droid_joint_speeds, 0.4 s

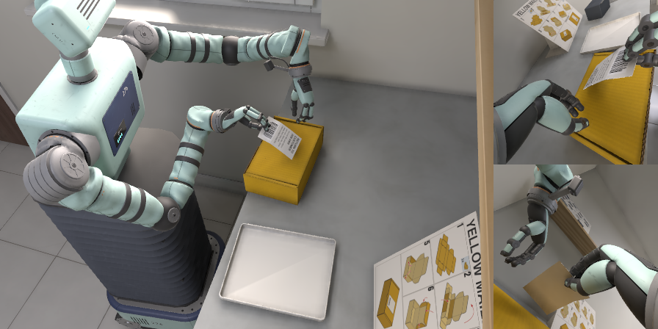R joints 38 -8 -64 94 -46 -109 103, 447 94 165, 91 -20 -37, 37 -8 93, 0, tips 13 34 104, 17 43 104, 3 42 105. L joints 54 43 -21 94 111 -111 35, 524 174 136, -24 -4 -97, -67 73 14, 12, tips 12 -27 105, 18 -52 106, 3 -52 105. Torso joints 240. Base. Camera 615 -694 952, -19 63 -76, 98 18 -9

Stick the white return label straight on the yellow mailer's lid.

[0.00, 0.02, -0.03, -0.04, 0.00, -0.02, 0.07, 1.00, 0.000, 0.000, 0.000, 0.000, 0.000, 0.000, 0.000, 0.000, 0.000, 0.00, 0.00, 0.00, 0.00, 0.00, 0.00, 0.00, 0.84, 0.000, 0.000, 0.000, 0.000, 0.000, 0.000, 0.000, 0.000, 0.000, 0.001, 0.000, 0.000, 0.000]
